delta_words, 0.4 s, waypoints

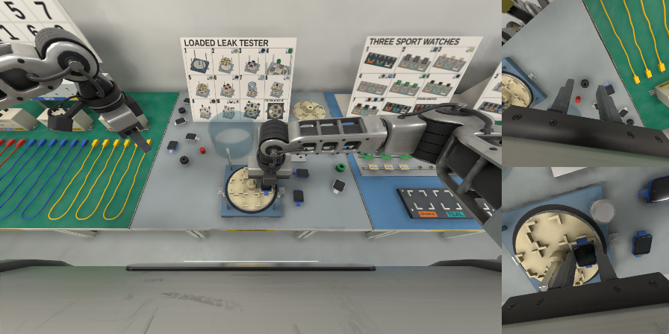R 48 473 235, 0 100 -1, 100 0 -1, 33. L -290 340 290, 0 100 0, -70 0 71, 39. Base. Head 0 58. Camera 527, 0 85 53, 100 0 0

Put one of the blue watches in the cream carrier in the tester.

R down 1 tipaway 0 open 15 L right 0 B500500500
